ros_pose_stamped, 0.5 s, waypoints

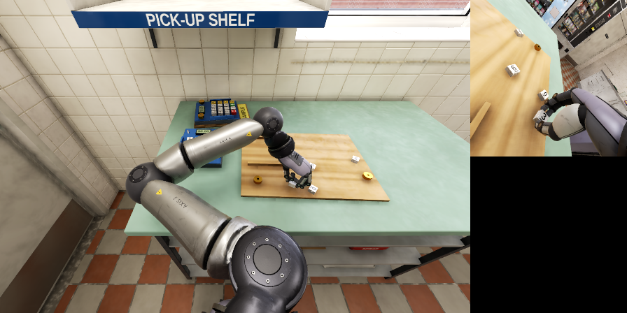R 56 -440 40, 0 0 -100, -100 10 0, 16, tips 13 26 104, 20 54 105, 5 54 105, -9 34 52. Base. Head -67 45. Camera 82 -77 458, 28 -65 -70, -92 -39 0
pose: {position: {x: 0.0555, y: -0.4402, z: 0.0396}, orientation: {x: 0.671, y: -0.741, z: 0.000, w: 0.001}}
gripper: {position: 0.0158}
thumb: {thumb_x: 0.0129, thumb_y: 0.0256, thumb_z: 0.1040}
index: {index_x: 0.0200, index_y: 0.0545, index_z: 0.1053}
middle: {middle_x: 0.0053, middle_y: 0.0536, middle_z: 0.1051}
ring: {ring_x: -0.0087, ring_y: 0.0337, ring_z: 0.0518}
base: {forward: 0.0000, left: 0.0000, turn_left: 0.000}
head: {pan: -1.168, tilt: 0.778}

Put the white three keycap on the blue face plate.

pose: {position: {x: 0.1683, y: -0.4890, z: 0.0842}, orientation: {x: 0.879, y: -0.476, z: -0.001, w: -0.001}}
gripper: {position: 0.0008}
thumb: {thumb_x: 0.0135, thumb_y: 0.0348, thumb_z: 0.1016}
index: {index_x: 0.0192, index_y: 0.0505, index_z: 0.1044}
middle: {middle_x: 0.0054, middle_y: 0.0478, middle_z: 0.1031}
ring: {ring_x: -0.0087, ring_y: 0.0342, ring_z: 0.0489}
